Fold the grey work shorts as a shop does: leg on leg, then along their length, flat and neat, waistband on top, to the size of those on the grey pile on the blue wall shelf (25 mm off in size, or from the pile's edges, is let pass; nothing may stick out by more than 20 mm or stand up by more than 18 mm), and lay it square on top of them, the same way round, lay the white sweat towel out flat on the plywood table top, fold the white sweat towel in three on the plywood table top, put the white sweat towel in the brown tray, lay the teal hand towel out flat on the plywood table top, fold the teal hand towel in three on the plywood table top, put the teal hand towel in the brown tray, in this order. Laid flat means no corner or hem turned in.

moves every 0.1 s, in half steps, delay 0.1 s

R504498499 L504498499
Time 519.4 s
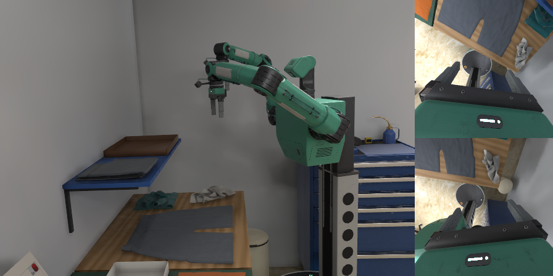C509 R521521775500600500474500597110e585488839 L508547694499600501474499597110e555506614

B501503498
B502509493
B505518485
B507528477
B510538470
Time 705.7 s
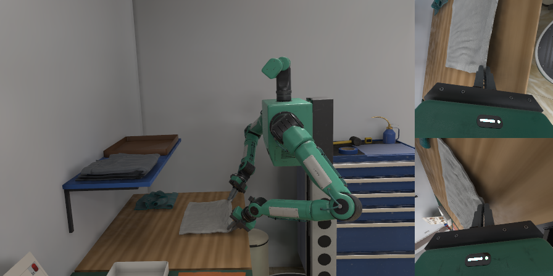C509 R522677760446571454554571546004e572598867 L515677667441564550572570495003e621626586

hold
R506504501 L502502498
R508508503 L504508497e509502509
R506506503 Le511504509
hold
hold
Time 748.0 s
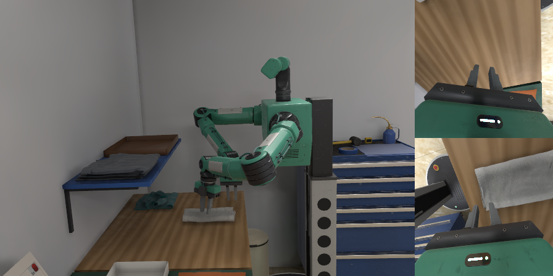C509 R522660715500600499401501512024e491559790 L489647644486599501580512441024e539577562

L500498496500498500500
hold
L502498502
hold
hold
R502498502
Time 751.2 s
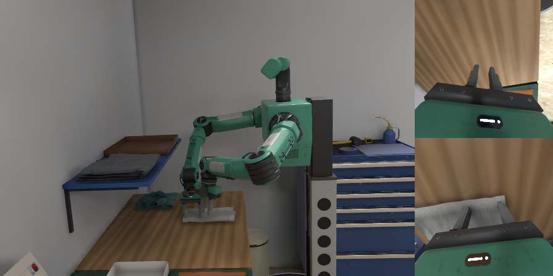C509 R471676704500600500400500507062e491572781 L489647642486599501582512444024e541577561

R502522502
R502514502
hold
R502508502500500500500
hold
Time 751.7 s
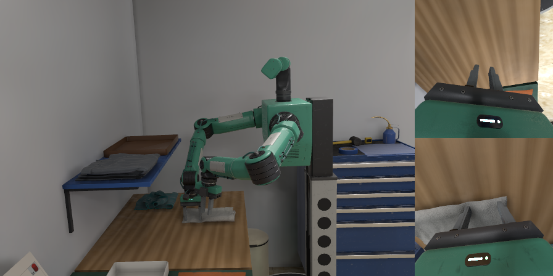C509 R471680704500600500400500507062e492574780 L489647642486599501582512444024e541577561

R502504502
R502486502
R504464502
R508452501
R516450500e497464508
R543462497e498470504
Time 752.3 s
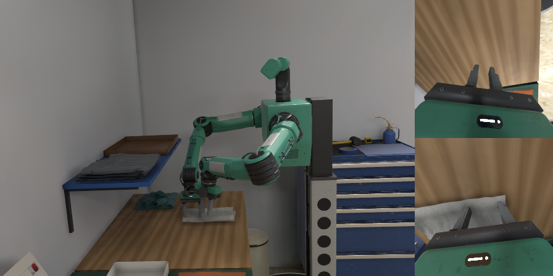C509 R471674704500600500400500507062e491571782 L489647642486599501582512444024e541577561

R569476494e498474498
R586488492e499484494
R592492491
R596498492
R596504492
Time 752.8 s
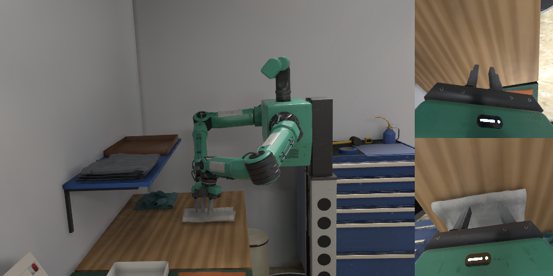C509 R488668702500600500400500507062e491564781 L489647642486599501582512444024e541576561

R583510494
R563514496500500500500e500514480
R541526497e501516478
R518536500e502524484
R504526502e502524496
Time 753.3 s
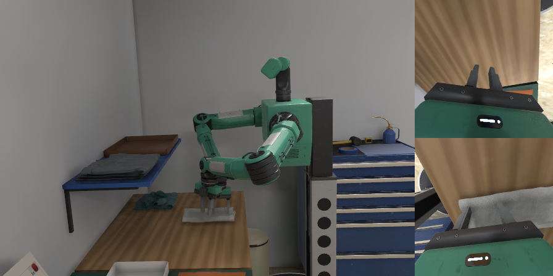C509 R506671700500600500400500507062e491567777 L489647642486599501582512444024e541577561

R502510502e502514498
Re500504500
hold
hold
hold
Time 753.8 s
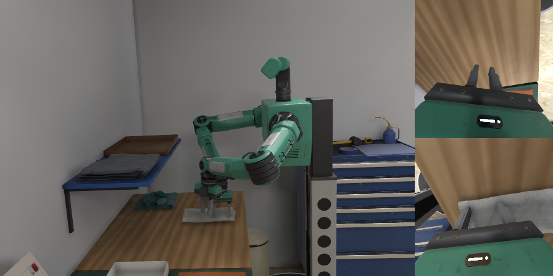C509 R507676700500600500400500507062e491570776 L489647642486599501582512444024e541577561

hold
hold
hold
R500498502
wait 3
R502508502
R502518502
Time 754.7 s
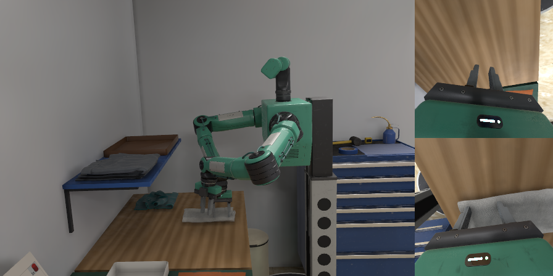C509 R507676700500600500400500507062e491570776 L489647642486599501582512444024e541576561

R504524502
R502522500
R502512500
hold
hold
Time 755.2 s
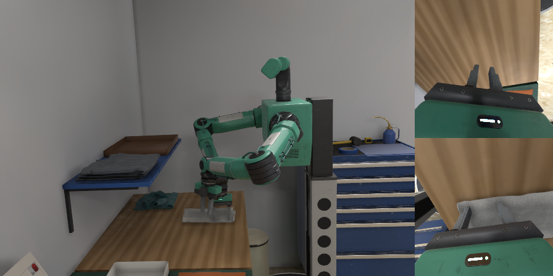C509 R507680700500600500400500507062e491573776 L489647642486599501582512444024e541576561

R504488502
R504468502
R506454503e497468506
R509446505e497462508
R522448519e498462516
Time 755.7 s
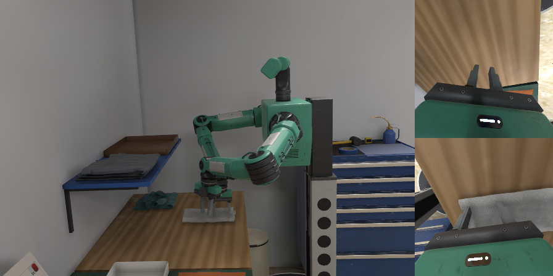C509 R507673700500600500400500507062e491569777 L489647642486599501582512444024e541576561

R536458533
R545472540
R547488542
R540496537
R529498528
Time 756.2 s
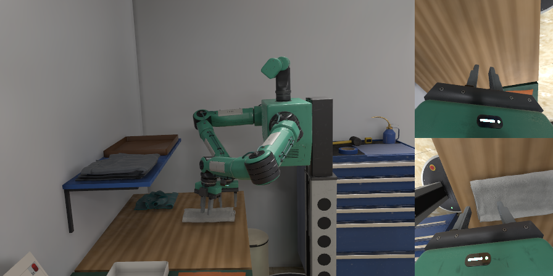C509 R517666709500600500400500507062e491562783 L489647642486599501582512444024e541576561

R516500516
hold
hold
hold
R504508502501500506490
R504518502501500510500
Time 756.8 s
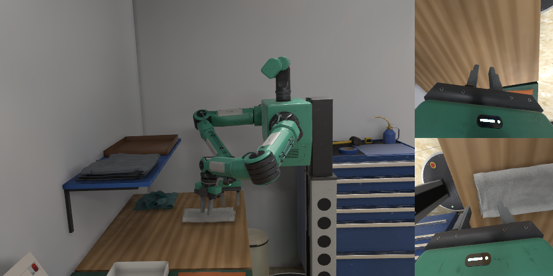C509 R520666711500600500400500507062e491563785 L489647642486599501582512444024e541576561

R504526500500500514500
R502532500500500518500
R502536500500500518500e500522468
R502536502500500514500e501524474
R500536502
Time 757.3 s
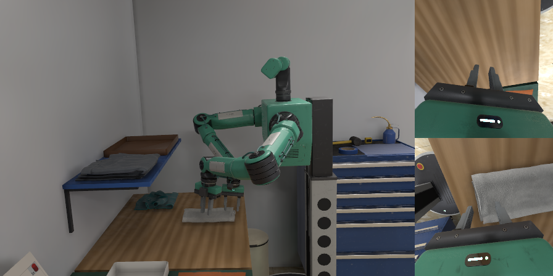C509 R520673711488599501401488507052e491568779 L489647642486599501582512444024e541576561

R500534502
R500530502
R502520502
R502510500
hold
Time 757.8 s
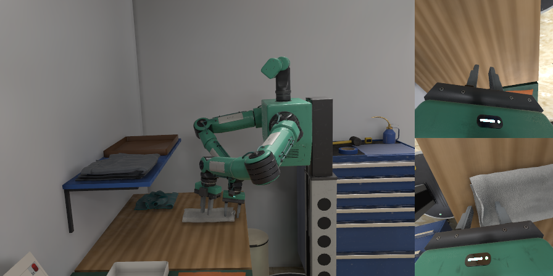C509 R520681711485599501401485507052e491574777 L489647642486599501582512444024e541576561

hold
R502508502500500500497
hold
R500508502500500502497
hold
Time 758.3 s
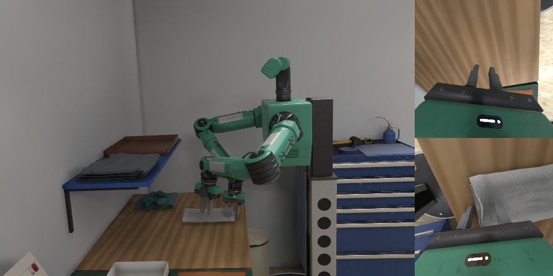C509 R520681711485599501401485507050e491574777 L489647642486599501582512444024e541576561

R498508502500500500497
hold
R498506502500500502497
hold
R500506502500502502497
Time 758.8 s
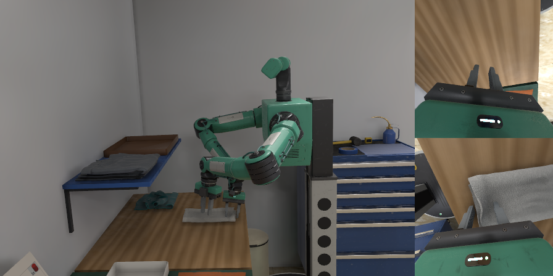C509 R520681711485599501401485507045e491574777 L489647642486599501582512444024e541576561

hold
R500508502500500500497
hold
R500506502500500500497
hold
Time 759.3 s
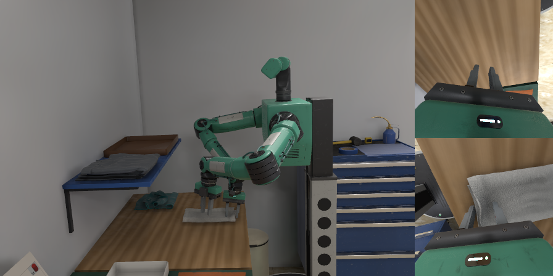C509 R520681711484599501402484507042e491574777 L489647642486599501582512444024e541576561

R502506502500500498497
hold
R504506502500500498497
hold
R504506502500500498497
